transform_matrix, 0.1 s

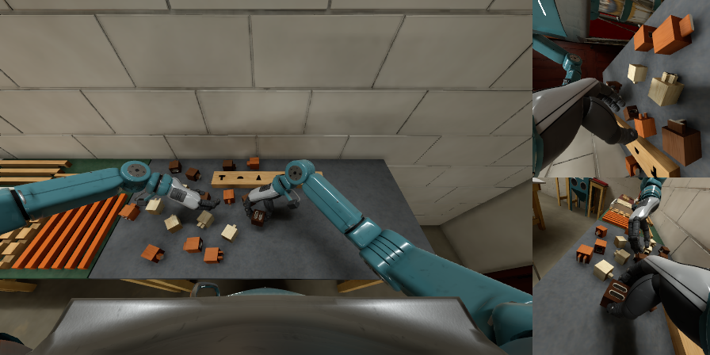R 372 26 79, -33 9 -94, 27 96 0, 34, tips 15 21 124, 22 69 126, 4 70 125. L 430 203 102, 52 -38 -77, 59 81 0, 51, tips 15 -14 124, 21 -80 125, 4 -80 125. Base. Camera 107 0 641, 61 0 -79, 0 -100 0
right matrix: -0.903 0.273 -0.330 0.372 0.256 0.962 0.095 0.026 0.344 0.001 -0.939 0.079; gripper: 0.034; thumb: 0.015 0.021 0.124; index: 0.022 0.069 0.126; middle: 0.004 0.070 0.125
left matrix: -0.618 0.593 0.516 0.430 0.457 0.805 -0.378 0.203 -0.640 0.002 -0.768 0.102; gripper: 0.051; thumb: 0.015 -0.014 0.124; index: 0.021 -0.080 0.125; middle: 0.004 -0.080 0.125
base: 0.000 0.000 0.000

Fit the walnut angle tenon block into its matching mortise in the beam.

right matrix: -0.890 0.319 -0.326 0.384 0.299 0.948 0.111 0.017 0.344 0.001 -0.939 0.087; gripper: 0.019; thumb: 0.018 0.048 0.117; index: 0.021 0.051 0.120; middle: 0.004 0.061 0.122
left matrix: -0.584 0.631 0.510 0.432 0.474 0.776 -0.416 0.189 -0.659 -0.001 -0.752 0.099; index: 0.021 -0.079 0.125; middle: 0.004 -0.081 0.125
